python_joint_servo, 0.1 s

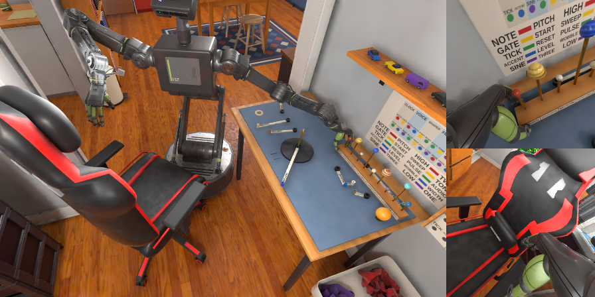R joints -1 120 8 136 83 -50 61, 380 -289 910, 0 0 -100, 100 0 0, 96, tips 15 -12 123, 21 106 124, 4 106 125, -13 107 122, -28 104 102. L joints -11 56 43 74 16 -80 82, 263 805 730, 28 13 -95, 42 -91 0, 36, tips 15 -20 124, 24 -71 125, 6 -71 126, -10 -40 66, -22 -39 59. Torso joints 259. Base. Camera 1136 338 1604, -67 -9 -74, -13 99 -1
right.servo_j([-0.011, 2.101, 0.144, 2.376, 1.455, -0.875, 1.067])
right.gripper.move(0.096)
right.move_thumb(0.015, -0.012, 0.123)
right.move_index(0.021, 0.106, 0.124)
right.move_middle(0.004, 0.106, 0.125)
right.move_ring(-0.013, 0.107, 0.122)
right.move_little(-0.028, 0.104, 0.102)
left.servo_j([-0.190, 0.976, 0.750, 1.295, 0.271, -1.393, 1.424])
left.gripper.move(0.036)
left.move_thumb(0.015, -0.020, 0.124)
left.move_index(0.024, -0.071, 0.125)
left.move_middle(0.006, -0.071, 0.126)
left.move_ring(-0.010, -0.040, 0.066)
left.move_little(-0.022, -0.039, 0.059)
torso.move(0.259)
base.move(0.000, 0.000, 0.000)

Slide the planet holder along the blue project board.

right.servo_j([-0.009, 2.100, 0.142, 2.377, 1.455, -0.875, 1.066])
left.servo_j([-0.216, 0.959, 0.778, 1.328, 0.268, -1.405, 1.420])
left.gripper.move(0.019)
left.move_thumb(0.017, -0.049, 0.115)
left.move_index(0.022, -0.059, 0.122)
left.move_middle(0.005, -0.060, 0.121)
left.move_ring(-0.010, -0.040, 0.064)
left.move_little(-0.021, -0.039, 0.057)
